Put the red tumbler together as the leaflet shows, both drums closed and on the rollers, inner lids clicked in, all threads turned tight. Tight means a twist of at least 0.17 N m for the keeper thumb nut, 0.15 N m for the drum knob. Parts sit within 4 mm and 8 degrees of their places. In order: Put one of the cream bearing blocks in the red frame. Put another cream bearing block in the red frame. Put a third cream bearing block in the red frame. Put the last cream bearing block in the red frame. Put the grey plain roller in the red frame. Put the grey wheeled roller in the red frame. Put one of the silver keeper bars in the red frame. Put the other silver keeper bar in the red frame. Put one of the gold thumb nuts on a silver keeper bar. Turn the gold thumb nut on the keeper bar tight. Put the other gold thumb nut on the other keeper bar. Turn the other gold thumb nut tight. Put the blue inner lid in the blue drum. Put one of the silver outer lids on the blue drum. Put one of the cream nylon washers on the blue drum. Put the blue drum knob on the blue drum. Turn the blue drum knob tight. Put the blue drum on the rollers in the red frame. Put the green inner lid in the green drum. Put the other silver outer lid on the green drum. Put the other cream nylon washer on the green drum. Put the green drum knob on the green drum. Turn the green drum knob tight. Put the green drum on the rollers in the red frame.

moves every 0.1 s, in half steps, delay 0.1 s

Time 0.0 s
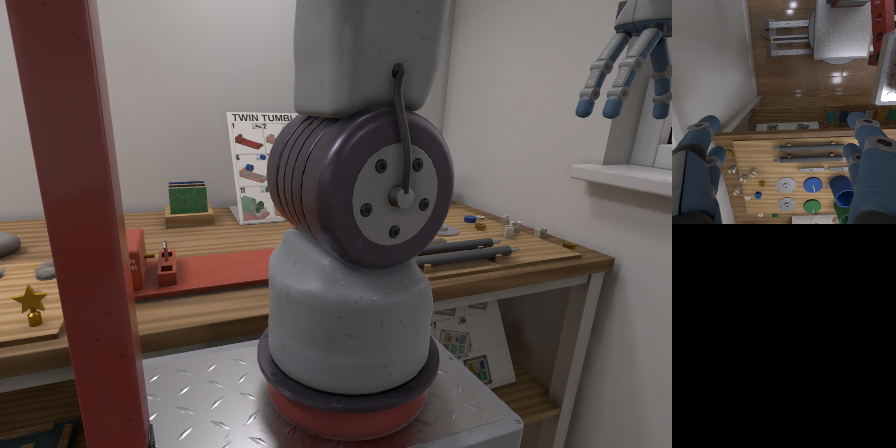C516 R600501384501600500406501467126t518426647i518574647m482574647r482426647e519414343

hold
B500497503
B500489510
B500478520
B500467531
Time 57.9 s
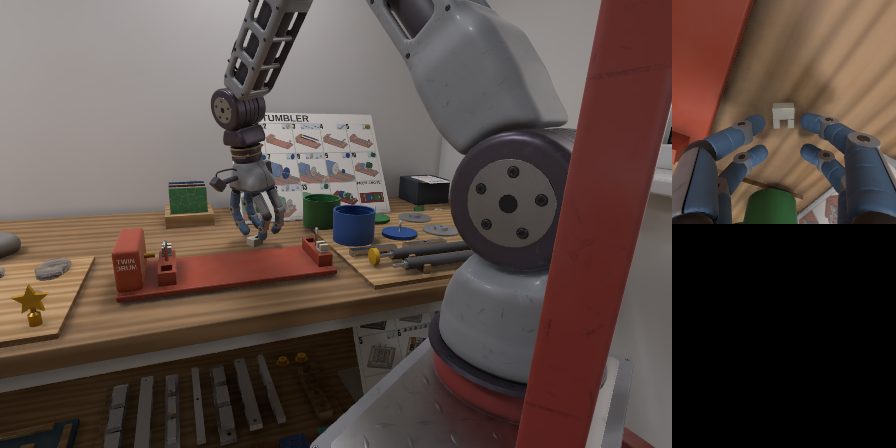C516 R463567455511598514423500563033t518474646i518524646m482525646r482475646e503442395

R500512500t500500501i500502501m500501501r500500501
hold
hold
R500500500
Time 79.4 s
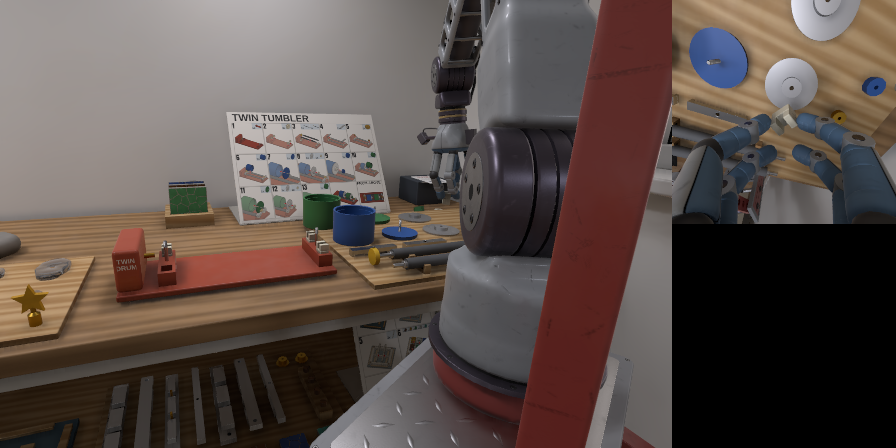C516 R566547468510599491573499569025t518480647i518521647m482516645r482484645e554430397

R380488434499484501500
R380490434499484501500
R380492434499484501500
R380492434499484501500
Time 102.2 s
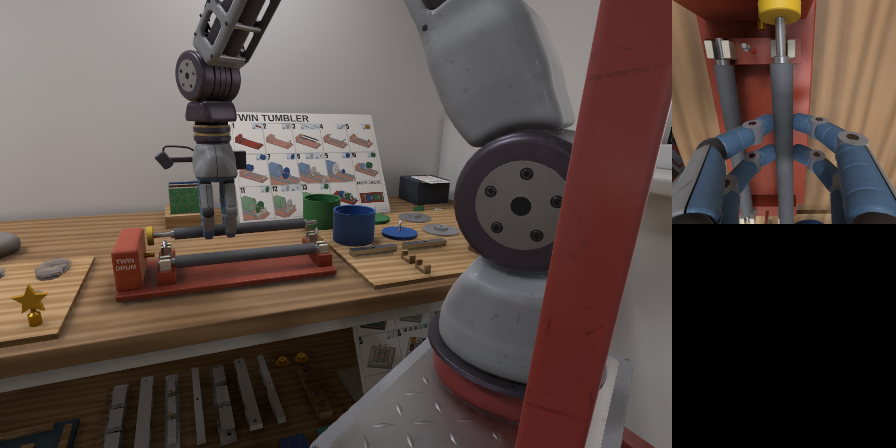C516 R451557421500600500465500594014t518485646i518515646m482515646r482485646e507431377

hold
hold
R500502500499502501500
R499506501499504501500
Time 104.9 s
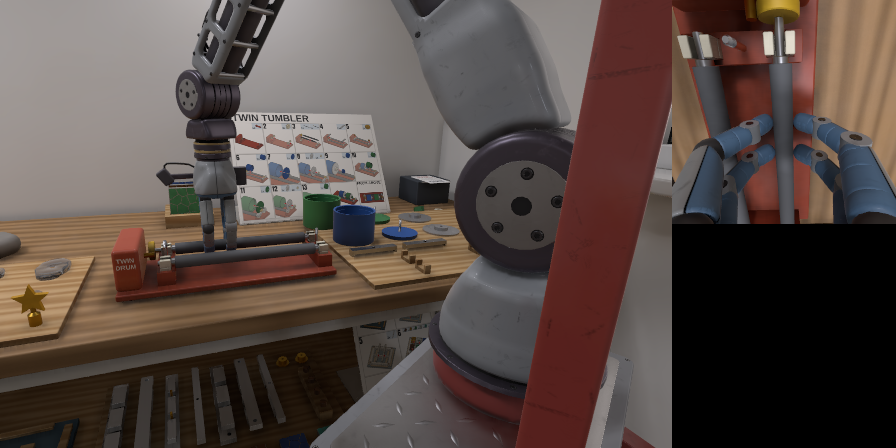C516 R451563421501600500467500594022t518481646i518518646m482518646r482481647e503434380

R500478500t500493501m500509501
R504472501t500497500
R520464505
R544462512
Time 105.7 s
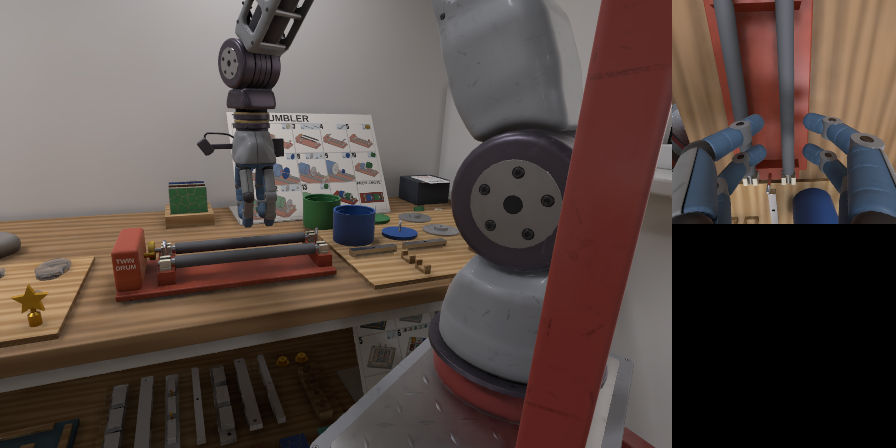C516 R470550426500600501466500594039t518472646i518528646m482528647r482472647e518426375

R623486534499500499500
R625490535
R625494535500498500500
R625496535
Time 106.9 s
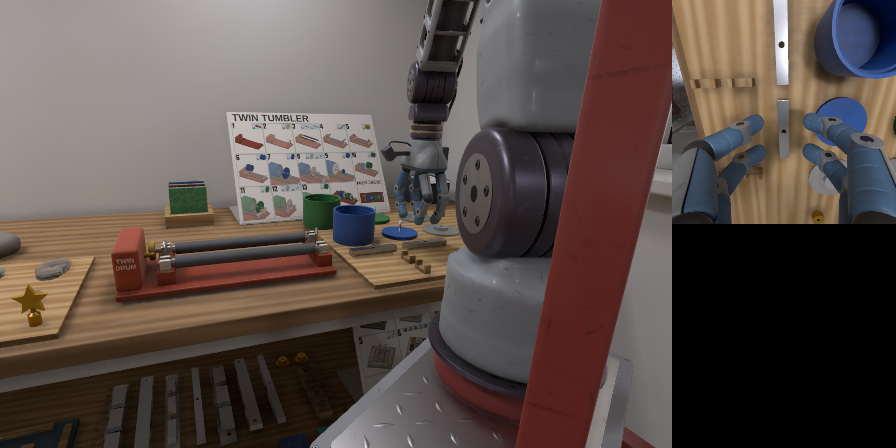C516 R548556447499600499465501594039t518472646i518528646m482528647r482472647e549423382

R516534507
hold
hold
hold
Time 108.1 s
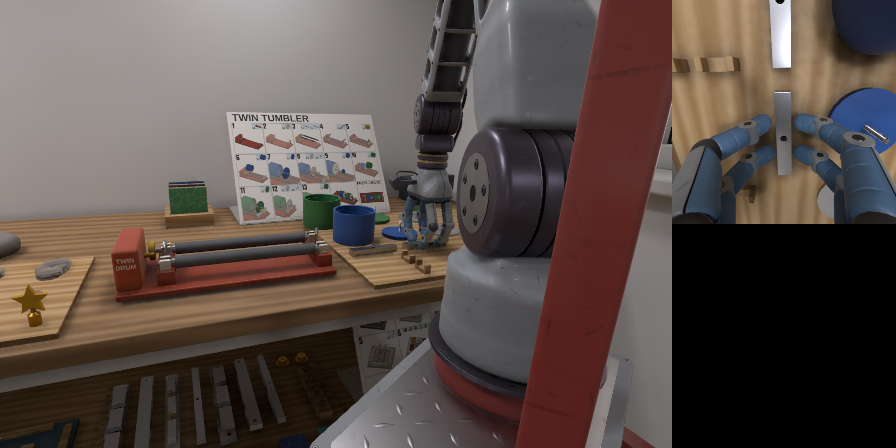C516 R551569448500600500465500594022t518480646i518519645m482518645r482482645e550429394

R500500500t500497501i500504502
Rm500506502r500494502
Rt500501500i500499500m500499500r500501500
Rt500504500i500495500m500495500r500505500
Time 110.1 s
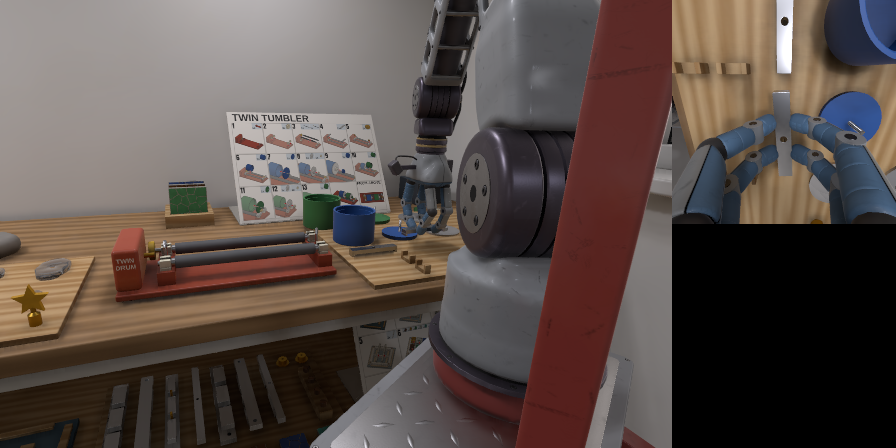C516 R548560448500600500459500591011t518486645i518513646m482514646r482487646e550426388

R409446467500426500500
R392456462500414500500
R386464459499410501500
R384474459499406501500
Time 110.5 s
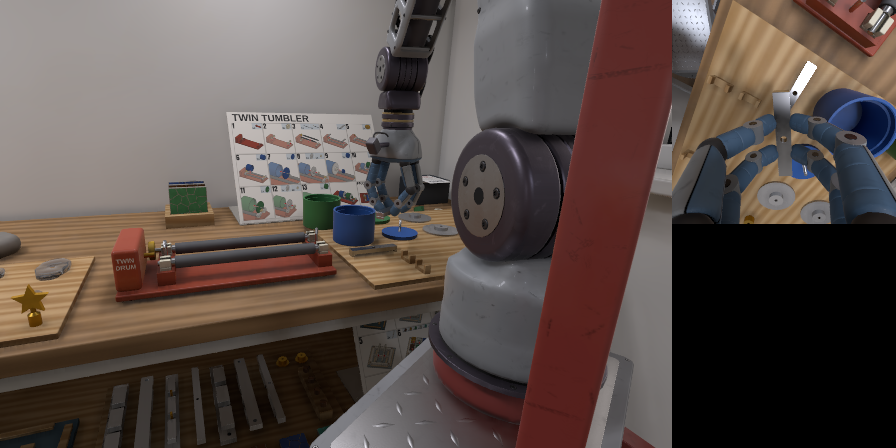C516 R528549440501600500417500555011t518486645i518513646m482514646r482487646e544421375

R384484459499406501500
R385500460499408501500
R395512465499416501500
R423528473499438501500
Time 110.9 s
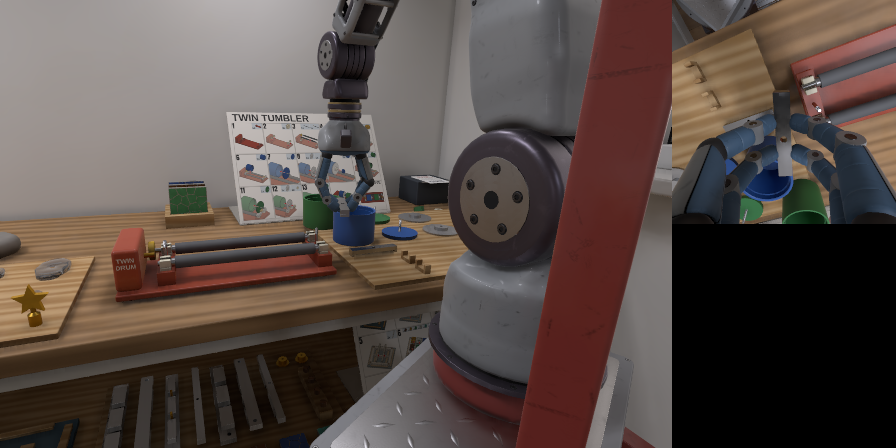C516 R503546431501600500401501489011t518486645i518513646m482514646r482487646e537420370

R455536484499462501500
R479526493499484501500
R493510499500496503500
hold
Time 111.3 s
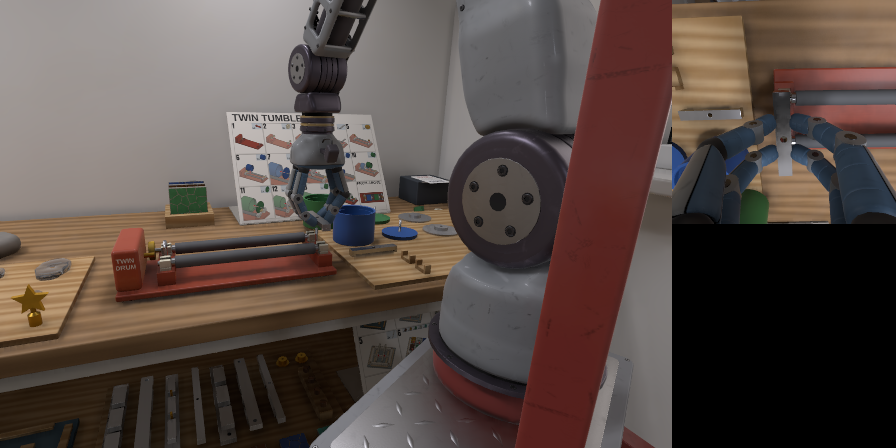C516 R494552428501600500406500465011t518486645i518513646m482514646r482487646e531422373

hold
R500504500500504500500
R499510499500506497500
R499510499
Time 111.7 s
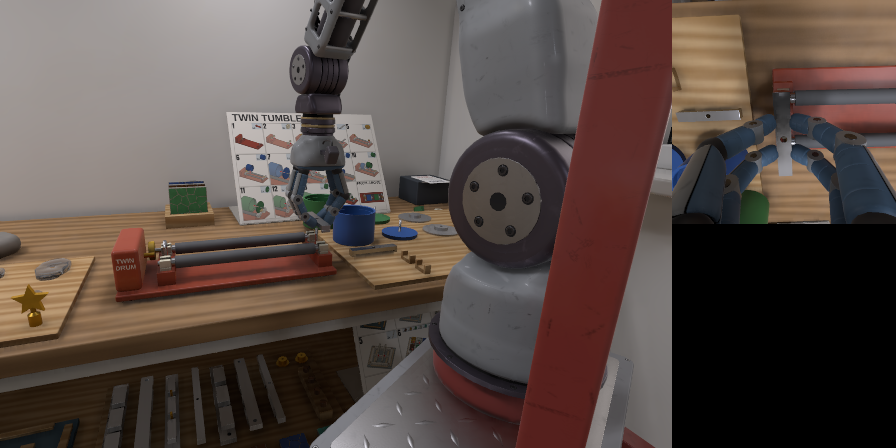C516 R494553428500600500406500467011t518486645i518513646m482514646r482487646e531422373

R500508500500502500500
R501510499
R500512500
R500514500
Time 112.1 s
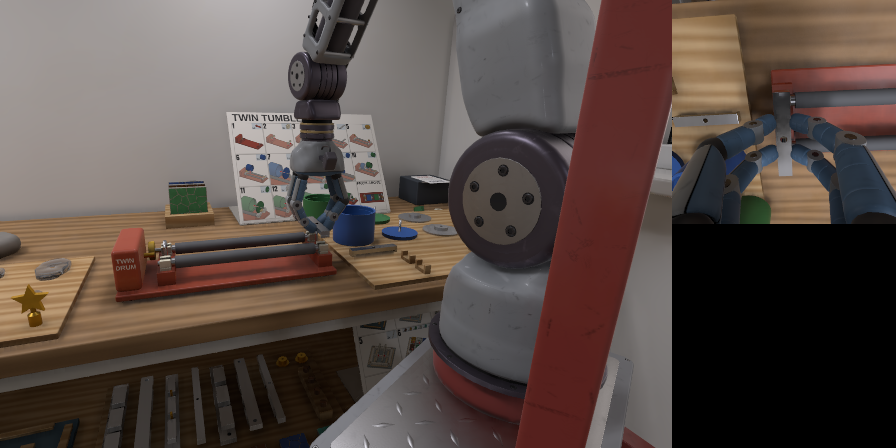C516 R494555428501600500405501468011t518486645i518513646m482514646r482487646e530423375

R500516500
R500516500
R500514500
R500512500
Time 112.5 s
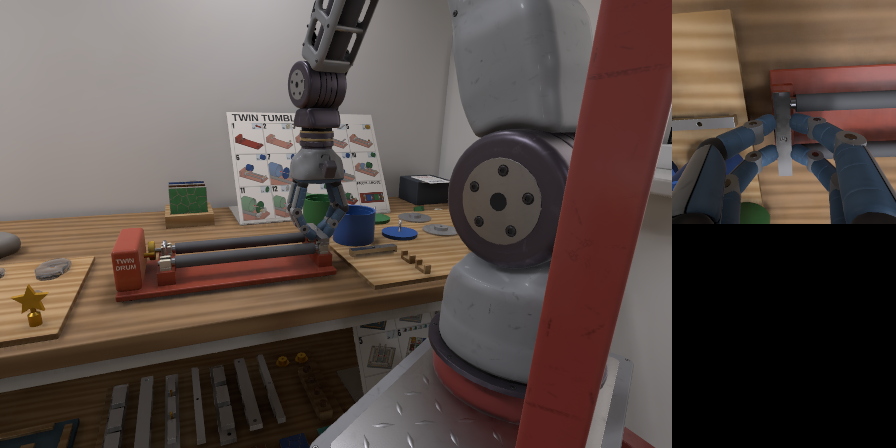C516 R494558428501600500405501468011t518486645i518513646m482514646r482487646e528424377

R500508500
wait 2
Rt500507498i500490497m500488496r500512496
Rt500502499i500496499m500496499r500504499
Rt500499500i500501500m500501500r500499500
hold
Rt500499500m500501500r500499500
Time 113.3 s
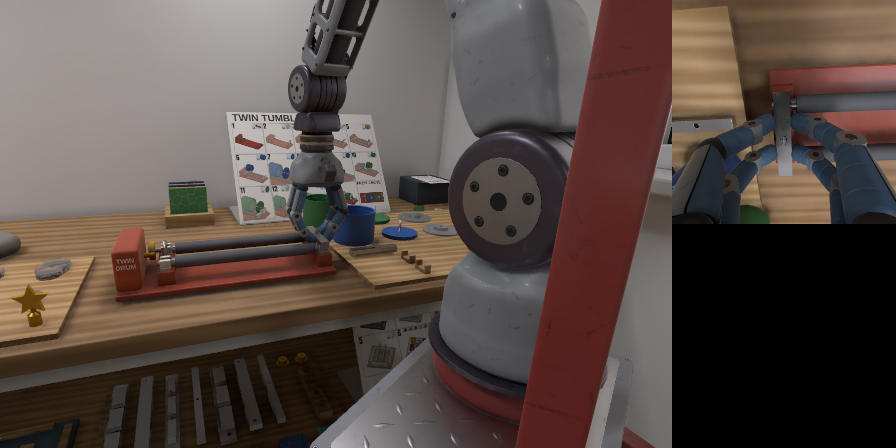C516 R494560428501600500405501468014t518484646i518514646m482515646r482485646e527424378

Ri500501500
R500494500t500497500i500503500m500503500r500497500
R500486500
R500476500i500503500m500503500r500497500
R500472500i500503500m500503500r500497500
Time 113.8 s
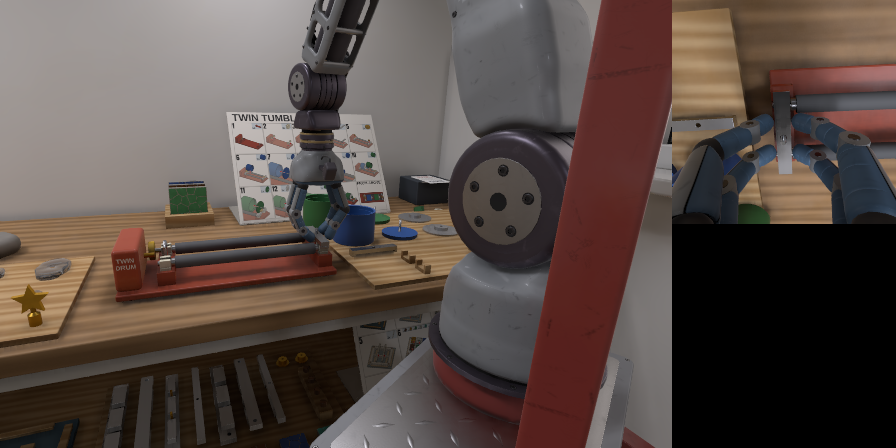C516 R494558428501600500405501468019t518482646i518517646m482517646r482483646e528424377

R500480500t500499500i500503500
Rm500502500r500498500
Rt500498501i500502501
hold
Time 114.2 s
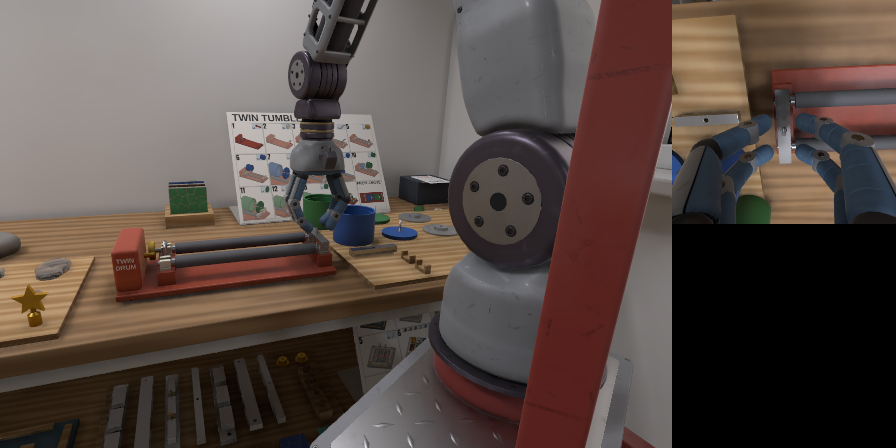C516 R494554428501600500405501468025t518480646i518520646m482520646r482480646e530423374

R500498500t500497500i500503500m500503500r500497500
R503494503t500494500i500506500m500506500r500494500
R507488504t500491500i500509500m500509500r500491500
R513486507t500490500i500511500m500511500r500489500
R521484510503500500500t500489500i500511500m500512500r500488500
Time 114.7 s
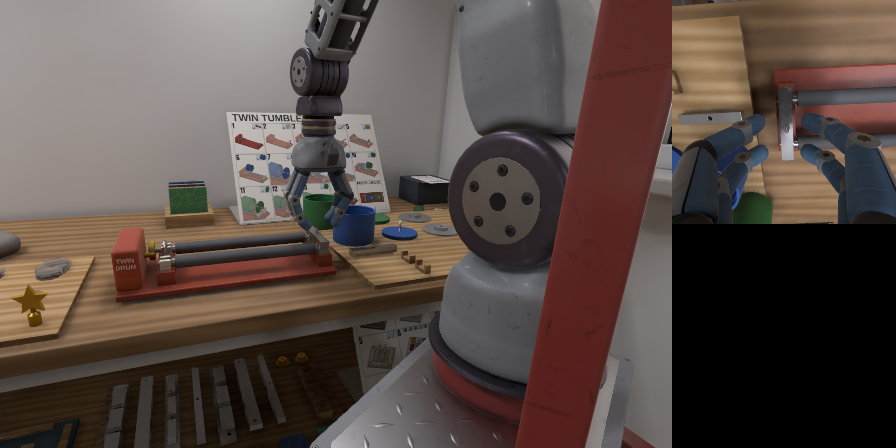C516 R495553428501600500405501468040t518472646i518527647m482527646r482473646e531422374

R528484514t500489500i500512500m500512500r500488500
R533484515501498501500t500489500i500512500m500512500r500488500
R537486519503498503500t500489500i500512500m500512500r500488500
R543486522504498501500t500489500i500512500m500512500r500488500
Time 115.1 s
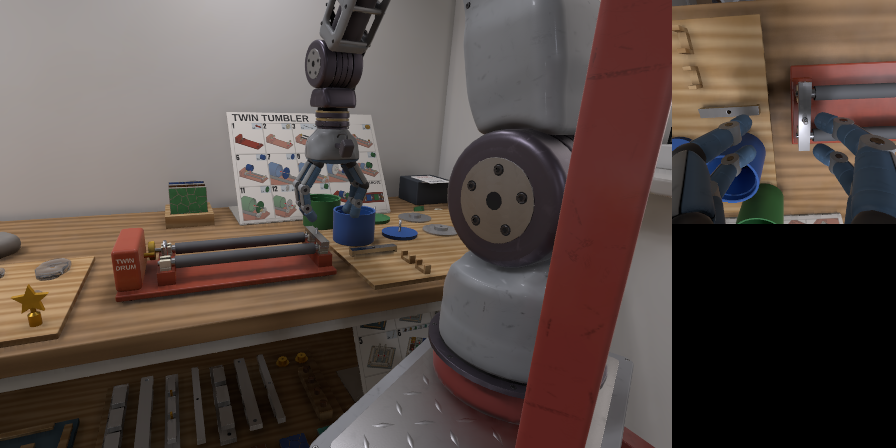C516 R502549432500600502405500467067t518458646i518541647m482541646r482459647e534421372

R547492523t500489500i500512500m500512500r500488500
R548496525503498500500t500489500i500512500m500511500r500488500
R546504522504498501500t500489500i500511500m500511500r500489500
R540512519504498501500t500489500i500511500m500511500r500489500
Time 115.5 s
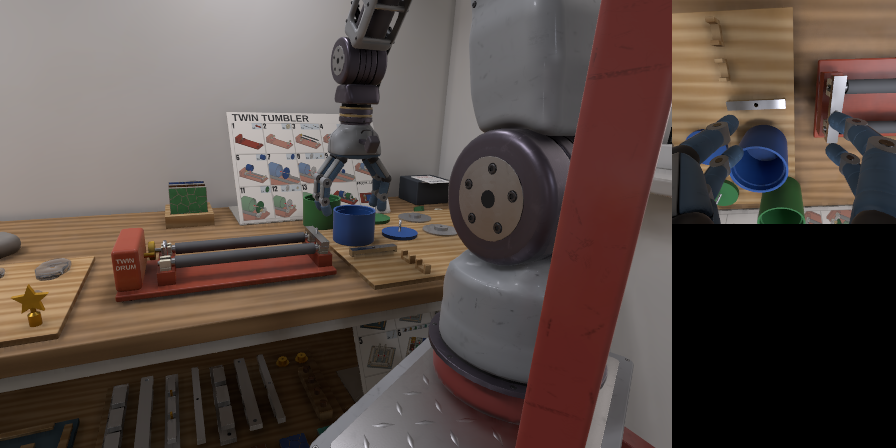C516 R512548437499600504406500466096t518444647i518556647m482555647r482444647e538420371

R534520517t500492500i500509500m500509500r500491500
R528526514503498500500t500495500r500495500
R521532510
R517536508
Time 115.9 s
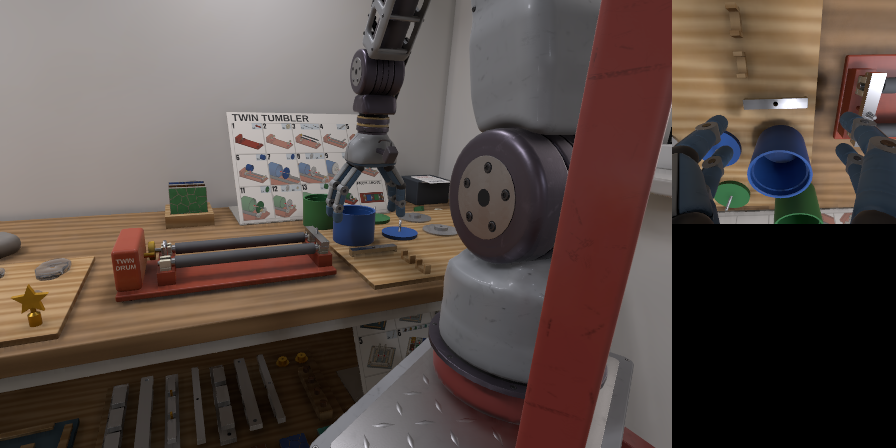C516 R519552440498600506406500465116t518434647i518566647m482566647r482434647e540421374

R510534507
R506530503
R503526500
R501520501
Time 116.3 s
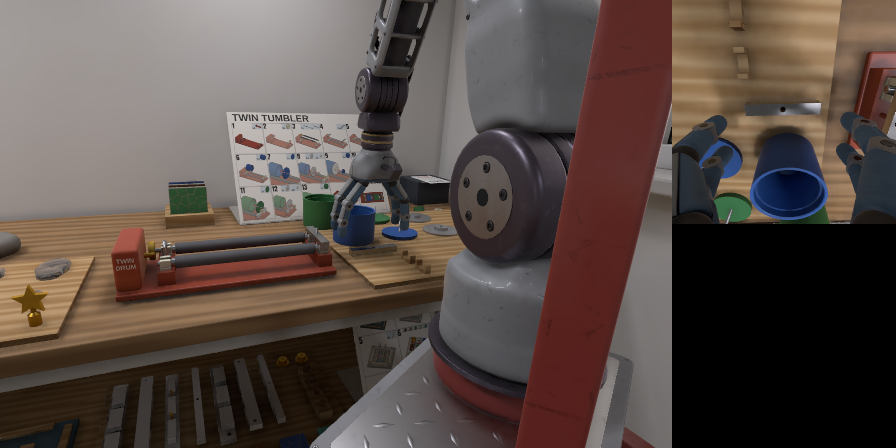C516 R521560441498600506406500465117t518434647i518566647m482566647r482434647e539423380

R500510500
R500502500501500501500
hold
hold
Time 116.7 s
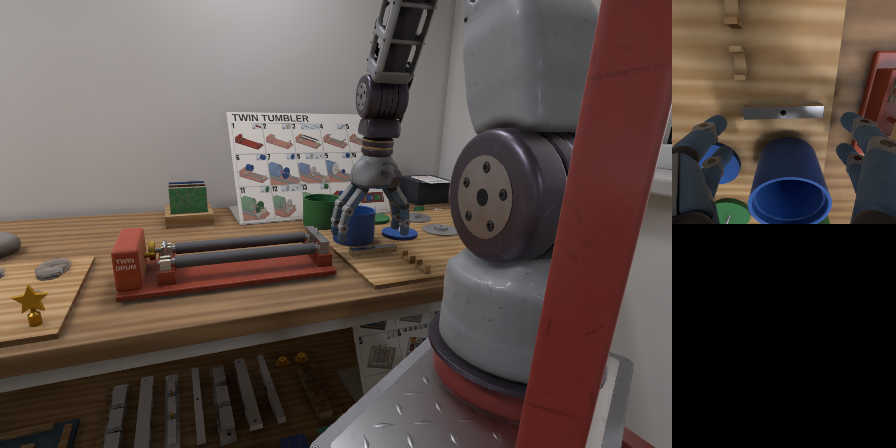C516 R521562441497600507406500465117t518434647i518566647m482566647r482434647e539424382

R500512500t500503500m500499500r500501500
R500524500t500502500i500499500
R500528500t500506501i500495501m500494501r500506501
R500524500t500501500i500500499m500499500r500501500
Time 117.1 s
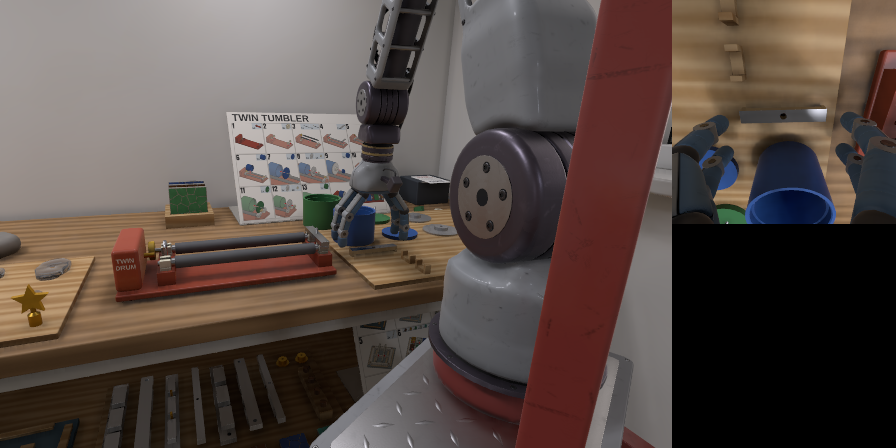C516 R521565441497600507406500465114t518436647i518566647m482565647r482435647e538425384

R500520500i500498500m500499500r500501500
R500514500t500502501i500495501m500495501r500505501
R500506500t500499500i500499500m500500499r500500499
Rt500501500i500497500m500497500r500502500
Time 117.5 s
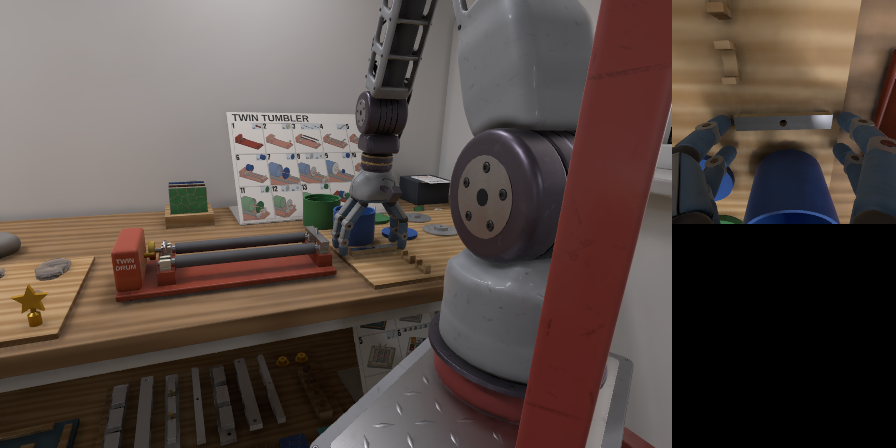C516 R521569442497600507406500465108t518438647i518562648m482561647r482439648e537427388

Rt500499499i500502499m500503499r500497499
hold
Rt500501500i500500499m500499500r500501500
Rt500505500i500496500m500495500r500504500
Rt500506500
Ri500495500m500495500r500504500
Ri500495500m500496500r500504500
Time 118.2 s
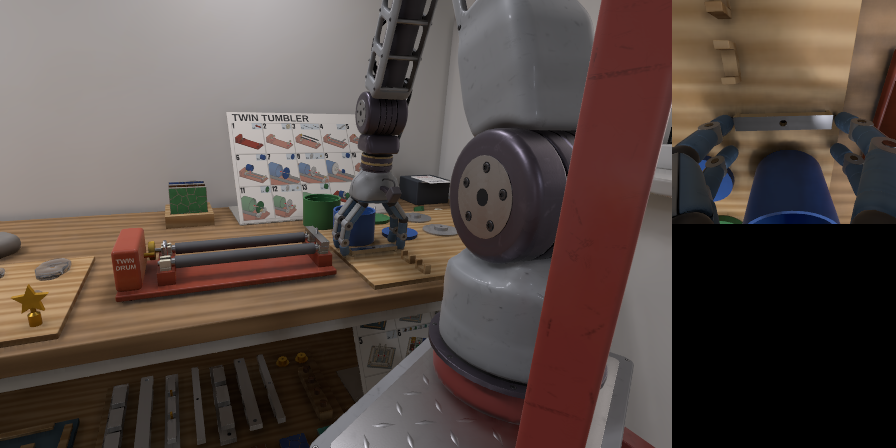C516 R521569442497600507406500465102t518442647i518559647m482558647r482441647e537427388

Rt500501500r500504500
Rt500498500i500499500m500499500r500501500
Rt500502501i500494501m500494501r500505501
Rt500507501i500488501m500488501r500511501
Rt500509501i500485501m500486501r500514501
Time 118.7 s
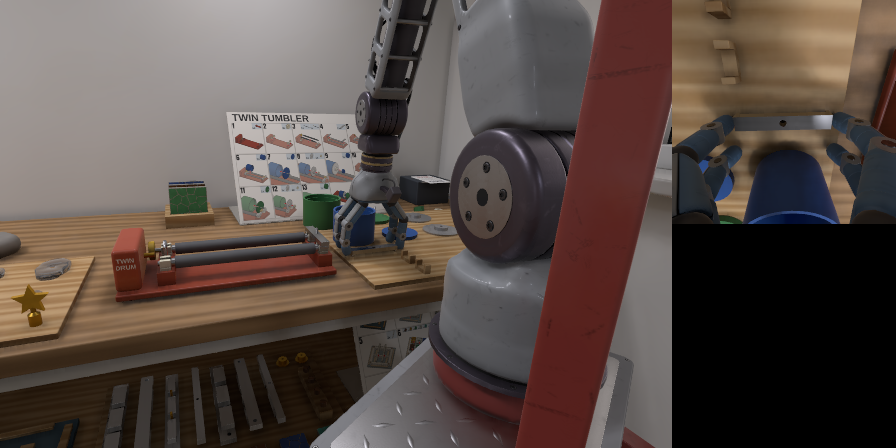C516 R521569442497600507406500465098t518442647i518556647m482554647r482445647e537427388

hold
R500492500t500512500i500484500m500492499r500508499
R500484500t500510500i500488500m500498499r500501499
R500476500t500508500i500491500m500503499r500497499
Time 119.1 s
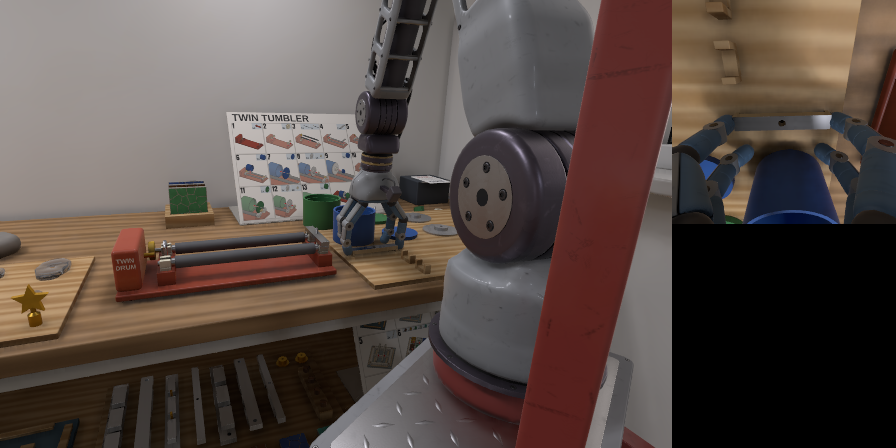C516 R521568442497600507406500465094t518443647i518554647m482540647r482459648e537426388

R500468500t500506500i500492500m500506500r500494500
R491448497500504500500t500505500i500492500m500506500r500494500
R477432492499512499500t500504500i500493500m500505500r500495500
R445424479497530500500t500503500r500496500
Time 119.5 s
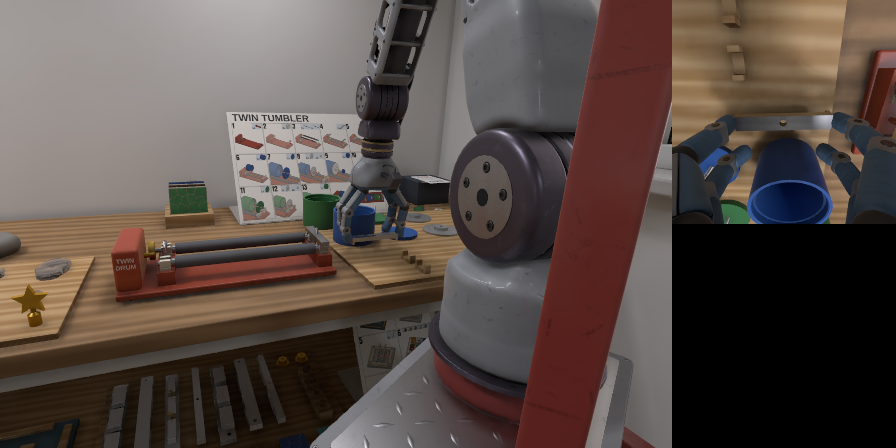C516 R520560441497600507406500466095t518444646i518555647m482544647r482455647e539423381

R413428466497546500500i500494501m500503500r500497500
R393442457497556500500
R383460453497564500500t500504501i500495500m500502500r500498500
R378476451499568501500
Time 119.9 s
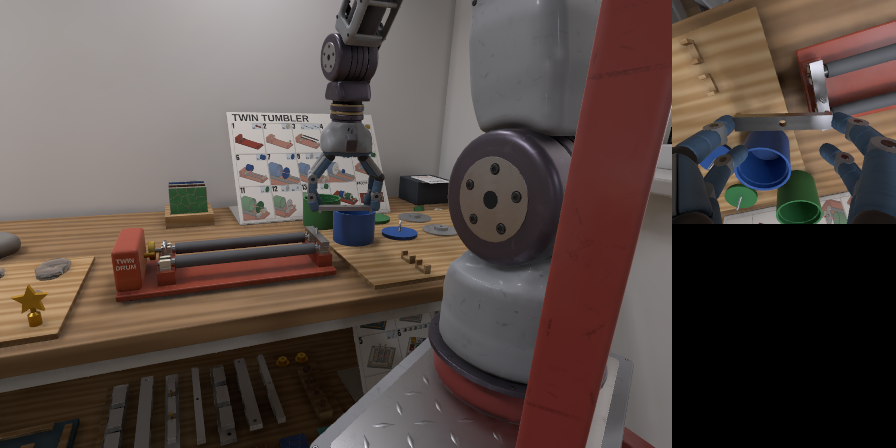C516 R504545435500600506400500496096t518443646i518555647m482547647r482451647e537420369

R375486448499568501500
R375496448497568500500
R373502449500568500500
R373510449500568500500t500503500
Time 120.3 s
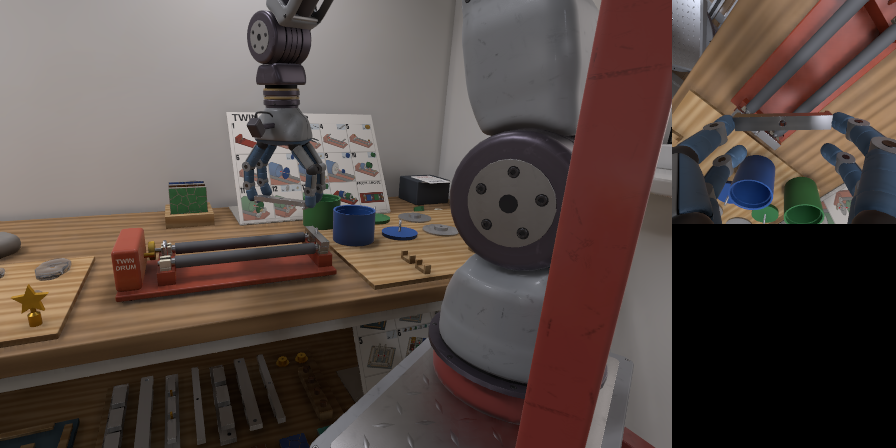C516 R477541423503600504411501545096t518443647i518555646m482548647r482450647e528421367

R376518449500568500500
R379526452500566500500m500501500
R389532456501560501500
R416540466501546501500i500496501
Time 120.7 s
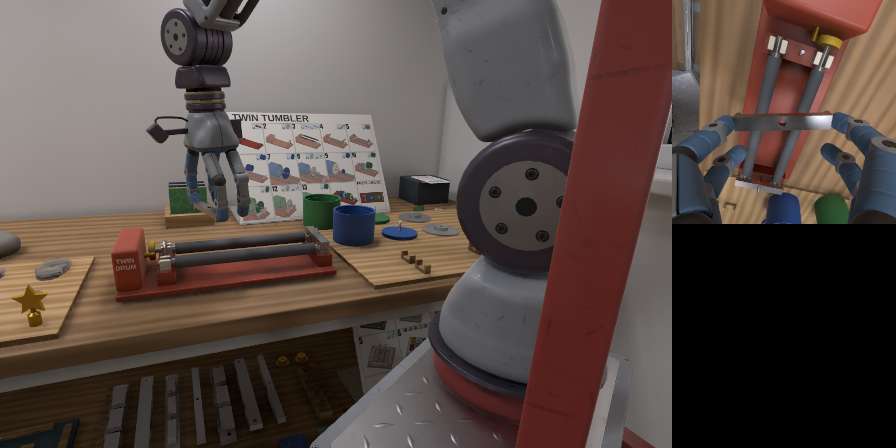C516 R450544413506600503444501583096t518443646i518555646m482548647r482450647e511427369

R446540478500530500500
R473526490500516500500
hold
hold
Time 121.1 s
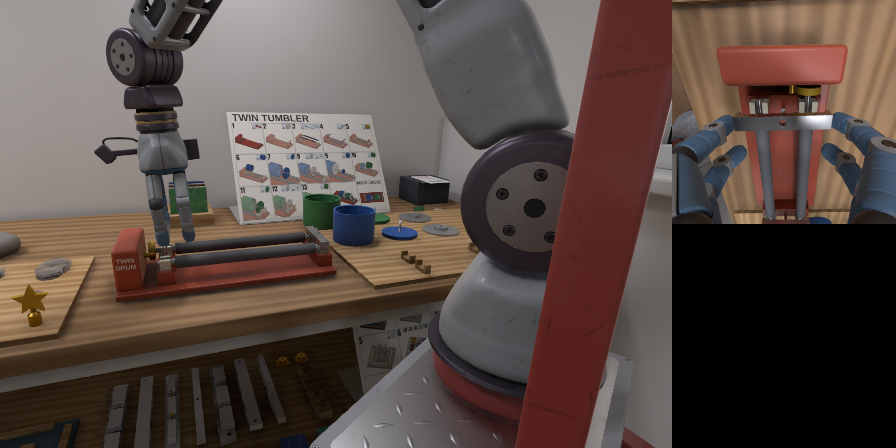C516 R437552407507600502466500594096t518443646i518555646m482549647r482450647e500433371

hold
R501504501
R501510501
R500512500
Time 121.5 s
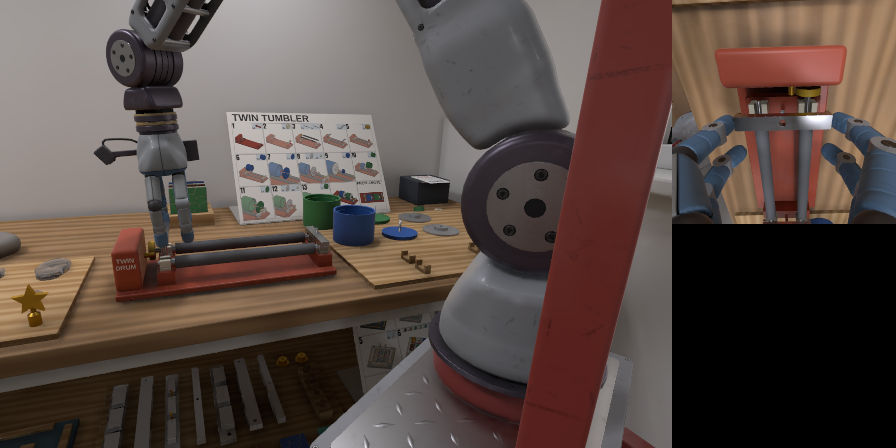C516 R437552407507600502466500594096t518443646i518555646m482549647r482450647e500433371

R500510500
R500510500
R500512500
R500514500
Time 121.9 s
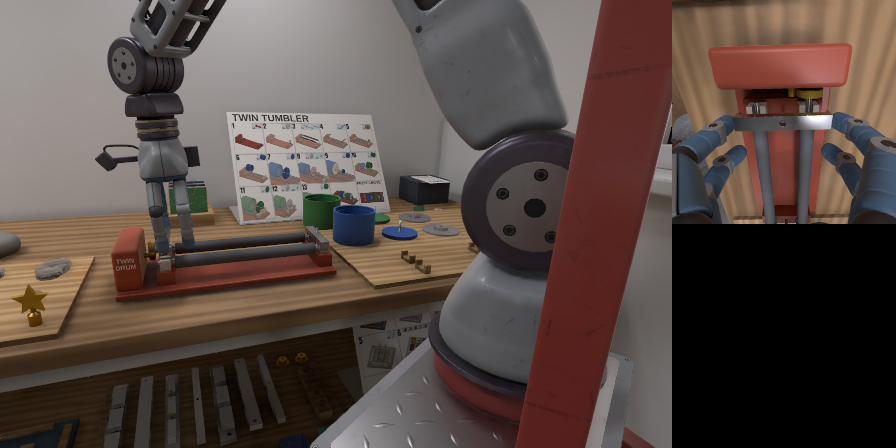C516 R437554407507600502466500594096t518443646i518555646m482549647r482450647e499433371

R500514500
R500516500
R500516500
R500512500
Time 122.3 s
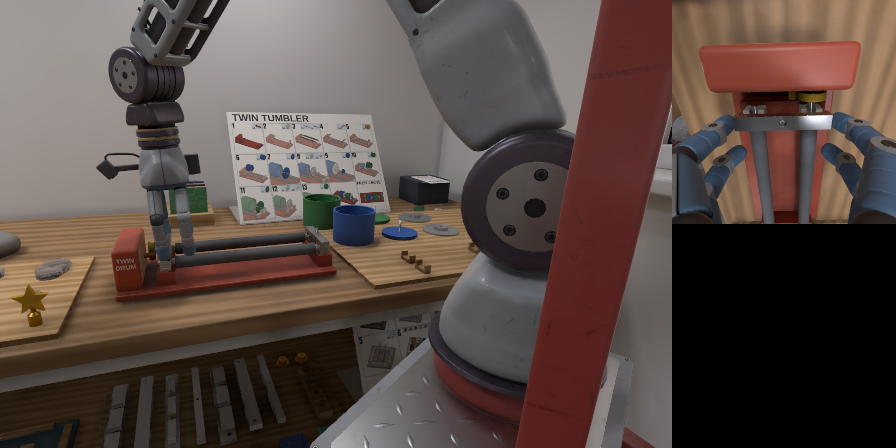C516 R437558407507600502466500594096t518443646i518555646m482549647r482450647e497435372

R500506500
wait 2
Rt500502500i500498500
Rt500499500i500500501
Ri500501500
Rt500499500m500501500r500499500
Rt500499500i500501500m500502500r500498500
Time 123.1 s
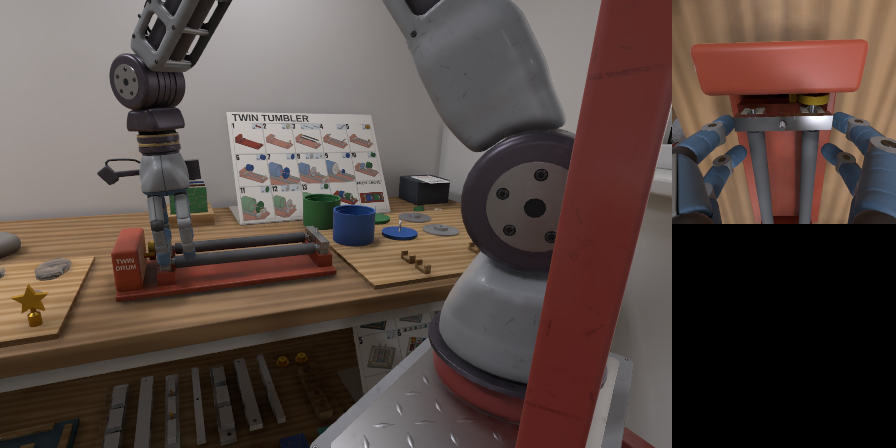C516 R437559407507600502466500594099t518442646i518557647m482550647r482449647e496435372

Rt500498500i500502500m500503500r500497500
R500494500t500495500i500505500m500506500r500494500
R500486500t500494500i500507500m500511500r500490500
R500476500t500497500i500505500m500510500
R500470500i500502500
R500480500t500502501i500499500
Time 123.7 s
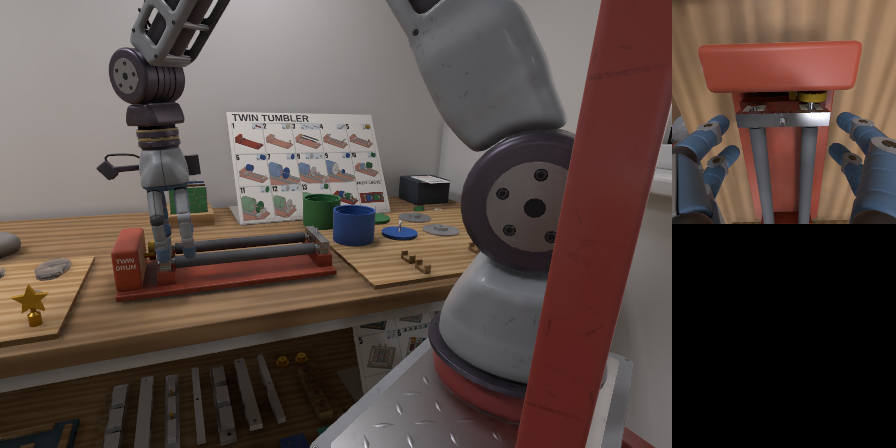C516 R437557407507600502466500594111t518436646i518563647m482559647r482440647e498434372

R500494500
Rt500501500
hold
R504498501t500502500i500499500m500499500
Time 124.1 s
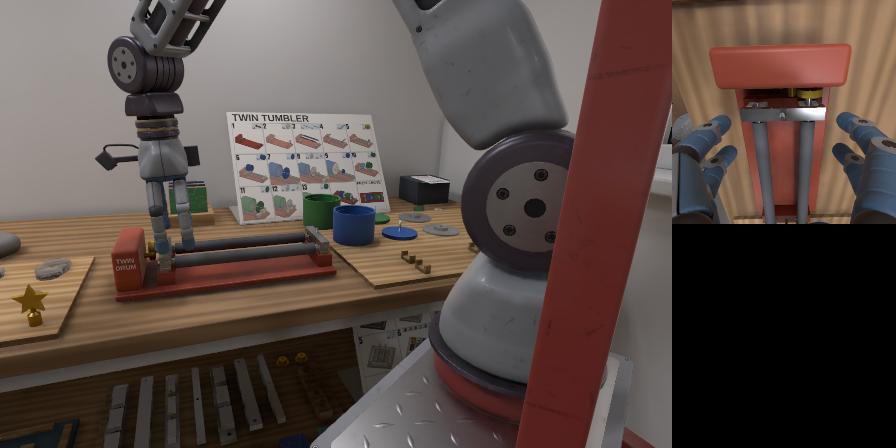C516 R437554407507600502466500594108t518438647i518562647m482562647r482439647e499433371

R521488510500494500500t500505500i500495500m500496500r500504500
R543476522500488500500t500509500i500492500m500492500r500507500
R574474539499480501500t500510500i500490500m500490500r500510500
R600480550499472501500t500508500i500489500m500489500r500511500
